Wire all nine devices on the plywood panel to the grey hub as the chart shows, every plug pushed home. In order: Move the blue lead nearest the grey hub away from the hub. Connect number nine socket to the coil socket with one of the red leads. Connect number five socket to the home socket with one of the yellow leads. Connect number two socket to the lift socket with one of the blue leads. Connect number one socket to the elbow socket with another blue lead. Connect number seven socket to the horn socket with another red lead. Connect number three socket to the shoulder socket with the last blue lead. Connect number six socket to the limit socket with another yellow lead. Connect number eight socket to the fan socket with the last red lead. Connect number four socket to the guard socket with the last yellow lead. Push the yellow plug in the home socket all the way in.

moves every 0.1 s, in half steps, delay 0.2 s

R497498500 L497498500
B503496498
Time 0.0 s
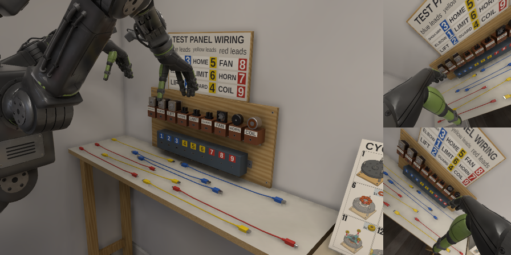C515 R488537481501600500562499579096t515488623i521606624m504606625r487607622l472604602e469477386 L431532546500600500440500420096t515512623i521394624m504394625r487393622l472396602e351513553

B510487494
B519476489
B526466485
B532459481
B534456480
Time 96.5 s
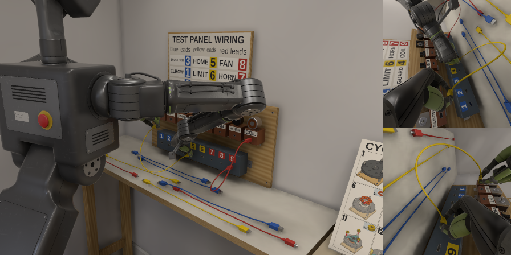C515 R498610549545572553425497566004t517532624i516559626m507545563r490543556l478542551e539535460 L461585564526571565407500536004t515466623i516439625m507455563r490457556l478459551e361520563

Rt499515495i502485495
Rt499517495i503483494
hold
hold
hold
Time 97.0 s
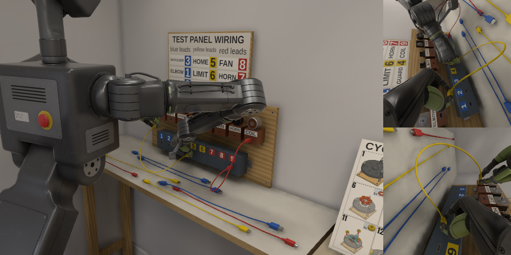C515 R499610550545572553425497566003t517533624i517558626m507545563r490543556l478542551e539535460 L461585564526571565407500536004t515466623i516439625m507455563r490457556l478459551e361520563

hold
R498496501
R495496496
R493494488 Lt502494499r500500501
R490492480
R489492481t500511497i500488496
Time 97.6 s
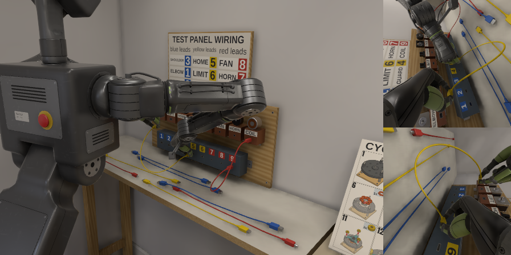C515 R498610549545572553425497566004t517533624i517558626m507545563r490543556l478542551e539535460 L461585564526571565407500536004t515466623i516439625m507455563r490457556l478459551e361520563

R490496487t502507498i500492498
R494498494
R496498498i501492497m500500501
hold
hold
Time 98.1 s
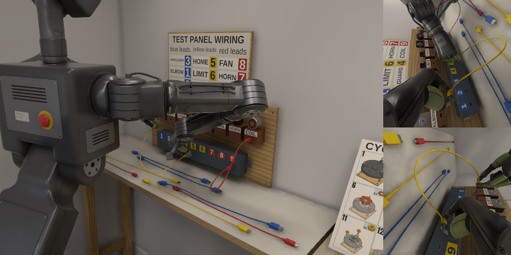C515 R497609546545571554425497566004t515533624i516559626m507545562r490543556l478542551e539536457 L461585564526571565407500536004t516466624i516439625m507455563r490457557l478459551e361520563

hold
hold
hold
Lt500494499
hold
hold
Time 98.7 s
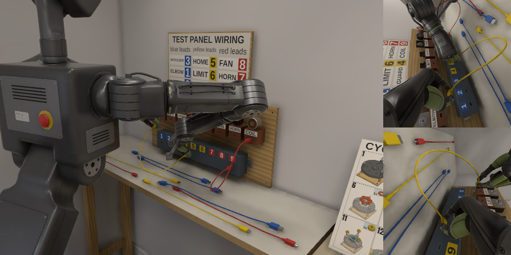C515 R497609546545572554425497566004t515532624i516559626m507545563r490543556l478542551e539536457 L461585564526571565407500536004t516466624i516439625m507455563r490457557l478459551e361520563

hold
hold
R505498504493502504500
R508498509488504507500
R504498511t501509497
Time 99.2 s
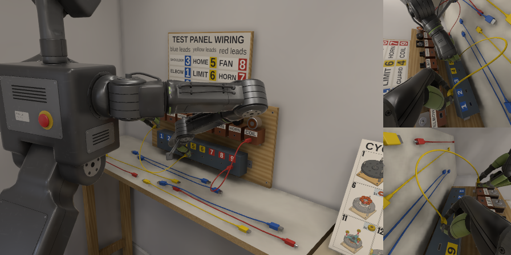C515 R497609546545572554425497566004t515532624i516559626m507545563r490543556l478542551e539536457 L461585564526571565407500536004t515466624i516439625m507455563r490457557l478459551e361520563

R503500510t501508498
R502500508i501492498r500500501
R502500508
R503500505
R505498504
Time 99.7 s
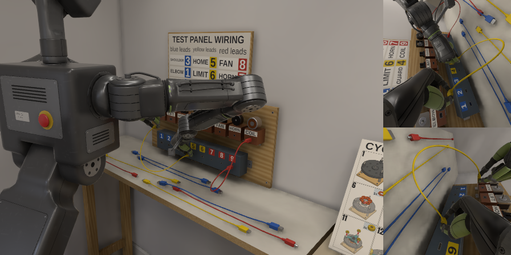C515 R498609549543576549427498568004t515532624i516559626m507545563r490542556l478542551e539533460 L461585564526571565407500536004t515466624i516439625m507455563r490457557l478459551e361520563

Rt500510497i502490497r500501499
Rt500511496i502488496
Rt500513496i502487495
Rt500514495i502485494m500500499
Rt500516495i503484494
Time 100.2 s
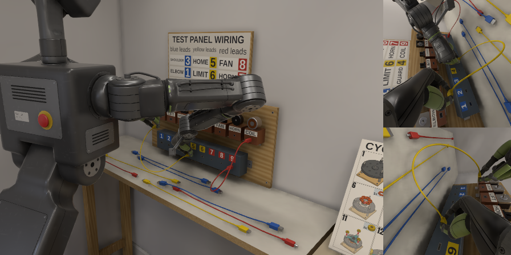C515 R499609549543576549426498568004t516533624i516559626m507545563r490543556l478542551e539533461 L461585564526571565407500536004t515466624i516439625m507455563r490457557l478459551e361520563

Ri503483494
hold
hold
R507498503497496499500t502527489i505473488m500500501
R512498504496492500500t504539479i508462477
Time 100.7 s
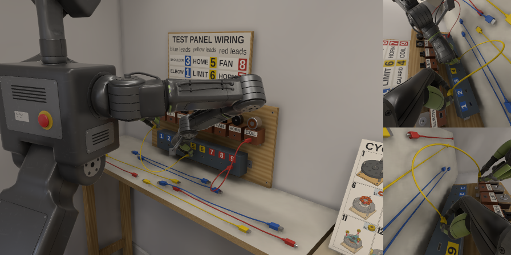C515 R499609549543576549426498568003t516533624i516558626m507545562r490543556l478542551e539533461 L461585564526571565407500536004t515466624i516439625m507455563r490457557l478459551e361520563

R515496505496494500500t504540478i508462476
R516498507496498498500i509461476e499492503
R517500509t503538479i509460475
R518500510500500496500t503537480m500500499
R521500508
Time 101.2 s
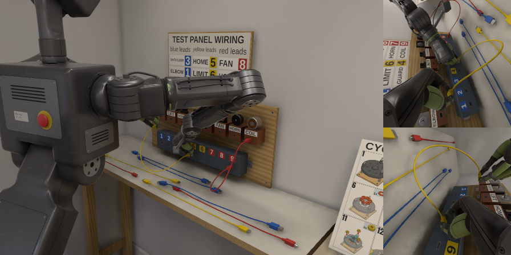C515 R500609550540578548423500564001t517535623i516559626m507545563r490543556l478542551e538530461 L461585564526571565407500536004t515466624i516439625m507455563r490457557l478459551e361520563

R523500507
R521502511501502497500
R518504515
R518498515t501535481i509457474
R516494511
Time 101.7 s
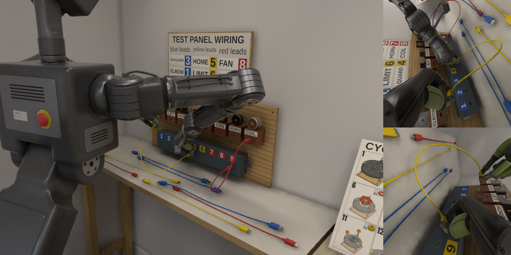C515 R501610550540578548422501563001t518537623i516560626m507545562r490543556l478542551e538529462 L461585564526571565407500536004t515466624i516439625m507455563r490457557l478459551e361520563

R515498510
R513500506
R505500501503504498500
R498498501
R498498501 Lt500494498
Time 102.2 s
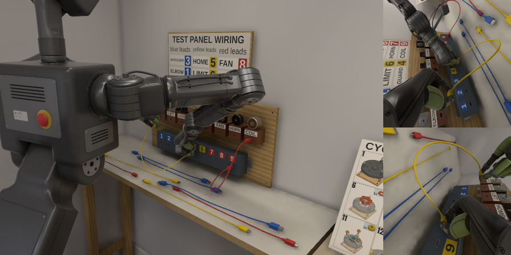C515 R501609551540578548422502563001t518536623i516560626m507545562r490543556l478542551e538529462 L461585564526571565407500536004t515466624i516439625m507455563r490457557l478459551e361520563

R498498501502502499500
hold
hold
R501498502500500500500t500528487i506466482
Rt500510497i502487496
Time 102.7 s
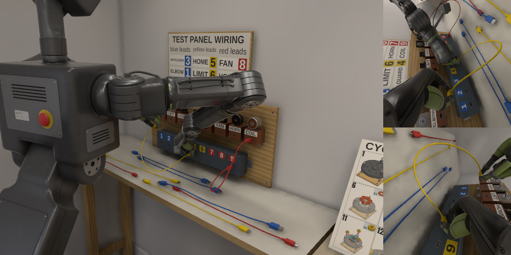C515 R501609550542577548423501564001t517536623i516560626m507545562r490543556l478542551e538530461 L461585564526571565407500536004t515466624i516439625m507455563r490457557l478459551e361520563

Rt500499500i500501500
Rt500498500i499504500
R500498500t500496500i499505500
Rt499491500i499508499m500499505r500498503l501498502
Rt498491500m500499504r500499503l500499503
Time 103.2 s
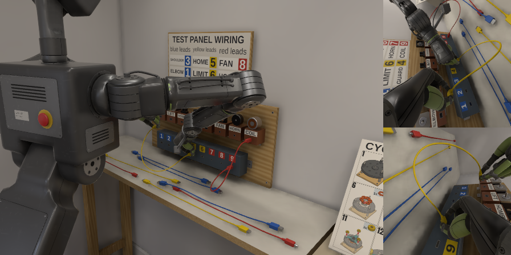C515 R501609551541577548423501564006t517533623i516563626m507545562r490543556l478542551e538530461 L461585564526571565407500536004t515466624i516439625m507455563r490457557l478459551e361520563

Rt499495501i500503500m499499508r500498507l500498506
R495492496t499499501m499499507r500500504
R485474483i500499500m500500503r500500504l500500503
R475454470500502500500m500500502r500500502l501500502e507488473
R478458467500514500500m500500502r500500502e504500479 L501496497500502500500
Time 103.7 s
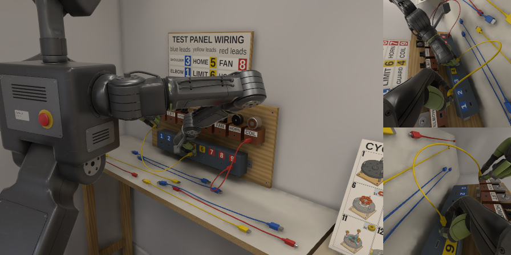C515 R500608550541577548423501564016t515525624i515569626m506543572r490541563l478539557e538530461 L461585564526571565407500536004t515466624i516439625m507455563r490457557l478459551e361520563

R484470470501528497500m500500502 L504492495500504500500
R489480474501534497500m500501502r500499501l500500501 L507490496499506498500
R493486476501534497500 L507492496499506498500
R497486479501534497500r500499501 L507494496500506500500
R498486478501536497500 L509492495500508500500
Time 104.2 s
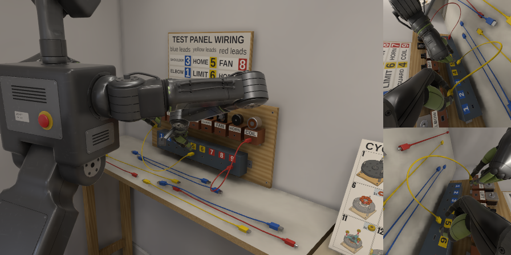C515 R497600542551577539439501579016t515525625i515569625m506543574r490541565l479539559e539530458 L463584563528571564408501540004t515466624i516439625m507455563r490457557l478459551e361519563

R500486477500536496500 L510492494499510498500
R501484478500536496500 L511494491499510498500
R503482482500536496500e485496541 L513496490499510498500
R505482481500536496500e484494543 L515496491500510500500
R507480480500536496500e486496534 L516494492498512501500e513492499
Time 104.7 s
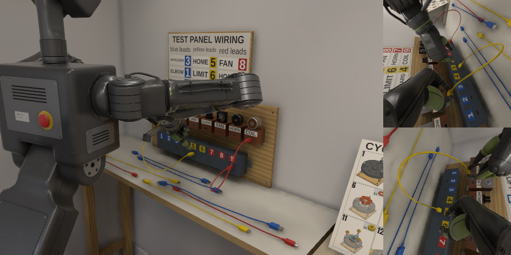C515 R498596535563575519469502595016t515525625i515569625m506544574r490540566l479539559e537532465 L466583562534572561412501547004t515466624i516439625m507455563r490457557l478459551e363517562

R510480478501536497500e486496532 L518494491497512499500e517484494
R513478476500536496500e486486527 L520496490499512498500e524480493
R516470476501536495500e490484522 L523492491499512498500
R517468474500536496500e491488517 L525494495499512498500
R518468471500536496500e494484513 L526494496500512500500
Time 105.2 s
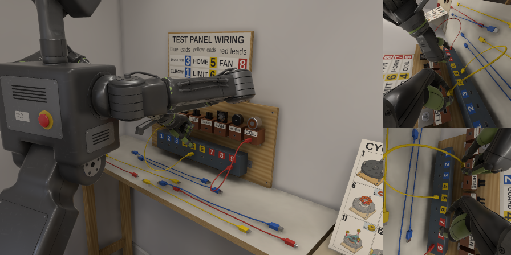C515 R501591529568573497503502600016t515525625i515569625m506544574r490540566l479539559e534530474 L472582560541572556418502557004t515466624i516439625m507455563r490457557l478459551e367513561

R518466468500536496500e491470512 L527488498500512500500
R517466462500534496500e489458509 L526490496497512499500
R514464461500532496500e490454506 L522488498499510498500
R510468466501530497500e490460503 L519488500500508500500
R504478476501520497500e492468502 L512492500500506500500
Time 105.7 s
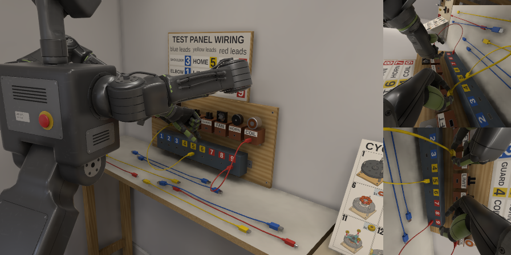C515 R506582519565572475535500594016t515525625i515569625m506544574r490540566l479539559e531523477 L480580559547573550424504565004t515466624i516439625m507455563r490457557l478459551e375507558

R503488486499510498500e494480501 L506496499
R500492493
hold
R497498499
hold
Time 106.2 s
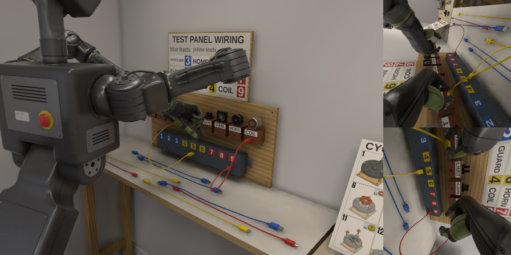C515 R508578514562571467547500588016t515525625i515569625m506544574r490540566l479539559e530516477 L483578559549573549427504568004t515466624i516439625m507455563r490457557l478459551e380503556

hold
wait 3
L497498499493502504500
L496496505491502508500
L502494508
L508500505498500501500
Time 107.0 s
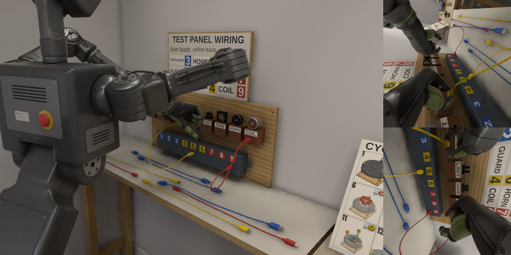C515 R508578514562571467547500588016t515525625i515569625m506544574r490540566l479539559e530516477 L483579559548575546427504569004t515466624i516439625m507455563r490457557l478459551e381501555

L508502505498500501500
L505502504
L504498502
L501498506t501493498i501507498
Lt501491497i501508497r500500499
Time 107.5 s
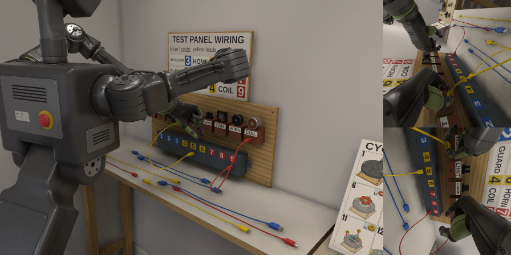C515 R508578514562571467547500588016t515525625i515569625m506544574r490540566l479539559e530516477 L485579561546577544427504569004t515466624i516440625m507455563r490457557l478459551e386497551

Lt500489497i501510497
Lt500491497i501508497l501499500
Lt500490497i501510497
Lt500488496i502512496
Lt500486496i502514496
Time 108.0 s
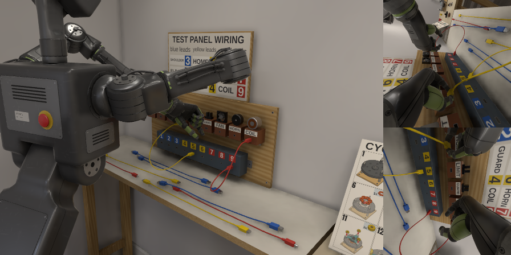C515 R508578514562571467547500588016t515525625i515569625m506544574r490540566l479539559e530516477 L486579561546577544427504569004t516466624i516440624m507455563r490457556l478458551e387497551

Lt500485495i502515495
hold
hold
L503498505498502504500t501481492i503519492
L506498510496504509500t503468485i506530484m499501501r500500501l500501501
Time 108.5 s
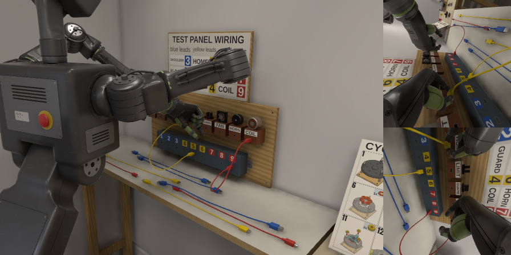C515 R508578514562571467547500588016t515525625i515569625m506544574r490540566l479539559e530516477 L486579561546577544427504569003t515466624i516440625m507455563r490457556l478458551e387497551

L505496513t504462480i508536479
L507496515502502503500t504462479m499500500r499500500
L506500517i508536479m500499499l500499499e513502495
L507500519504500502500e509506499
L505500520
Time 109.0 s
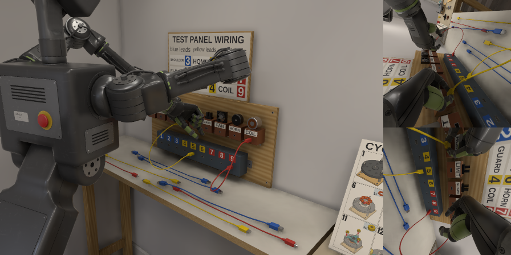C515 R507578514562571467547500588016t515525625i515569625m506544574r490540566l479539559e530516477 L486579562544580541430502571002t517464623i516441624m506455563r490457557l478459552e394493545

L504500523
L508504521t502464480i508537478r500500499
L509506515e503512505
L509500515t504463480i508537479e503512505
L509496518e502508503
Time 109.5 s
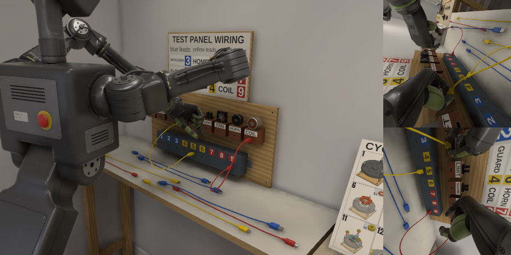C515 R507578514562571467547500588016t515525625i515569625m506544574r490540566l479539559e530516477 L487579563543580541430501572001t517463623i516440624m506455563r489457556l478458551e395494545

L508500516e500508504
L504504514e496510509
L500502507e490508511
L497500499501498497500
L499498498
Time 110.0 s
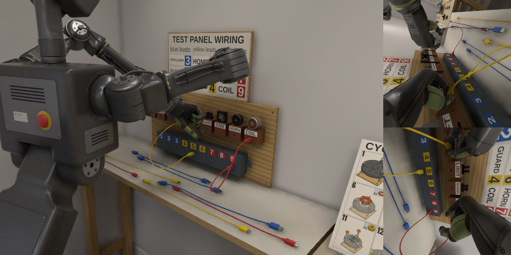C515 R507578514562571467547500588016t515525625i515569625m506544574r490540566l479539559e530516477 L487579564543580542430500571001t518463623i516440624m506455563r489457556l478458551e394495546

L499498498499498498500
hold
L500498500
hold
L495498496
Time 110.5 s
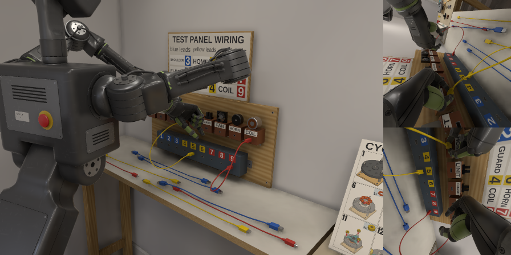C515 R508578514562571467547500588016t515525625i515569625m506544574r490540566l479539559e530516477 L487579563543580542429502571002t517464623i516440624m506455563r489457556l478458551e392495548

L491500493
Lt504465481i507534481
L494498494t505464481i507535480
Lt506463479i508537479
hold
hold
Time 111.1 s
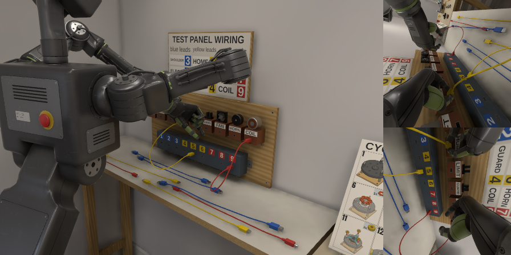C515 R508578514562571467547500588016t515525625i515569625m506544574r490540566l479539559e530516477 L487579563543580542429501570002t516464623i516440625m506455563r489457556l478458551e391495548

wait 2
Lt503480492i504520492
Lt500501500i500501500
Lt500502500i499498500
Lt500504500i499496500
Lt500508500i500493500m500500502r500501502l500501501
Lt500509500i500493500m500502506r501503503l501503503
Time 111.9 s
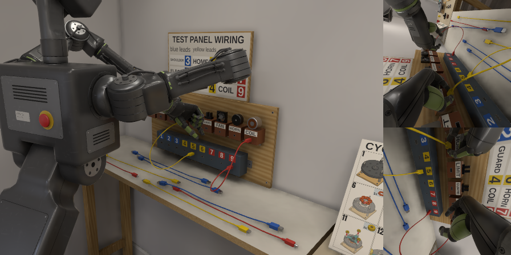C515 R508578514562571467547500588016t515525625i515569625m506544574r490540566l479539559e530516477 L487579563543580542429501570005t516466624i516438625m506455563r489457556l478458551e391495548

Lt499506501i499498500m500501504r500502506l501503504
L497498499m500500506r500501504l501501506
L492490495i500501500m500500506r500500503l501500505
L486478488r500500502
L481468484m500501503r500500502l500500502
